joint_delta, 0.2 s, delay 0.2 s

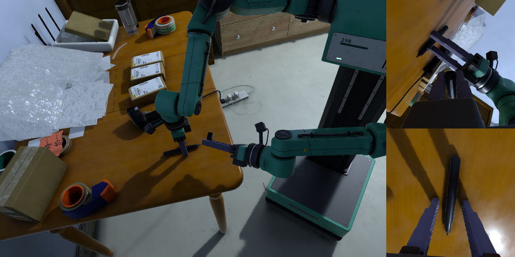R joints -65 126 25 86 112 -48 -122, 461 -422 12, 1 0 -100, -68 -74 0, 38. L joints 39 -11 -62 61 100 -27 57, 438 -323 87, 11 -98 -16, 64 -5 76, 17. Torso joints 720. Camera 769 -9 729, -43 -47 -77, -58 80 -17

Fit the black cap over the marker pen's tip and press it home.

R503500495506493505508462 L500500500500500500500483
